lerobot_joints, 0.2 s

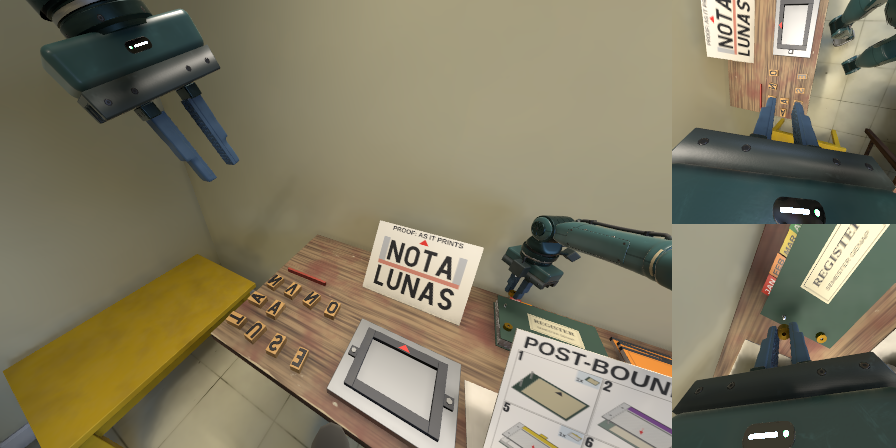R joints 88 53 -112 50 105 -71 -107, 535 -506 99, 0 0 -100, -98 -22 0, 16. L joints 142 46 -100 102 -47 88 -68, 379 133 513, 16 -33 -93, -75 57 -33, 24. Torso joints 443. Base. Camera 119 -2 592, 84 -2 -54, -2 -100 0
{"right_j1.pos": 87.5, "right_j2.pos": 52.5, "right_j3.pos": -112.1, "right_j4.pos": 50.1, "right_j5.pos": 105.0, "right_j6.pos": -70.9, "right_j7.pos": -107.1, "right_grip.pos": 14, "left_j1.pos": 141.8, "left_j2.pos": 45.7, "left_j3.pos": -99.6, "left_j4.pos": 102.2, "left_j5.pos": -47.0, "left_j6.pos": 87.6, "left_j7.pos": -67.8, "left_grip.pos": 21, "t1.pos": 442.5, "forward.pos": 0.0, "left.pos": 0.0, "turn_left.pos": 0.0}

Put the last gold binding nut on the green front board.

{"right_j1.pos": 85.6, "right_j2.pos": 51.8, "right_j3.pos": -111.7, "right_j4.pos": 48.9, "right_j5.pos": 105.2, "right_j6.pos": -69.6, "right_j7.pos": -107.6, "right_grip.pos": 0, "left_j1.pos": 141.7, "left_j2.pos": 45.7, "left_j3.pos": -99.6, "left_j4.pos": 102.2, "left_j5.pos": -47.0, "left_j6.pos": 87.6, "left_j7.pos": -67.8, "left_grip.pos": 21, "t1.pos": 442.5, "forward.pos": 0.0, "left.pos": -0.1, "turn_left.pos": 0.0}
